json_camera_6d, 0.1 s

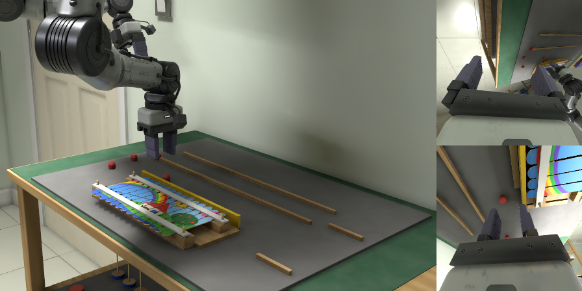R -134 11 1335, -1 96 29, -75 19 -63, 36. L -254 -256 1704, 24 97 -2, 58 -16 -80, 94. Base. Camera 492, 1 -96 -29
{"right": {"position": [-0.134, 0.011, 1.335], "rotation": [0.659, 0.229, -0.717, -0.752, 0.186, -0.632], "gripper": 0.036}, "left": {"position": [-0.254, -0.256, 1.704], "rotation": [0.776, -0.180, 0.604, 0.582, -0.163, -0.797], "gripper": 0.094}, "base": [0.000, 0.000, 0.000]}

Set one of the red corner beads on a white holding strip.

{"right": {"position": [-0.131, 0.015, 1.358], "rotation": [0.660, 0.230, -0.715, -0.751, 0.185, -0.634], "gripper": 0.036}, "left": {"position": [-0.254, -0.256, 1.704], "rotation": [0.777, -0.179, 0.604, 0.582, -0.164, -0.797], "gripper": 0.094}, "base": [0.000, 0.000, 0.000]}
